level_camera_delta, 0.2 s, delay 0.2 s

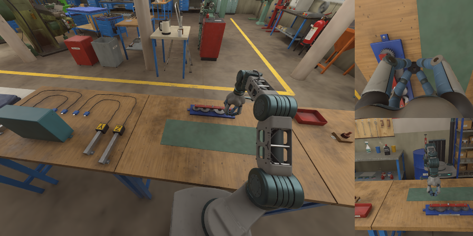R 359 600 603, 0 100 0, -87 0 -49, 25, tips 0 -21 157, 23 0 157, 0 22 157, -21 0 156. Base. Camera 697, 0 74 68, 100 0 0

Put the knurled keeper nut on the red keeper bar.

R434500575501438499485t500520490i471500483m500471483r527500484 B500500500
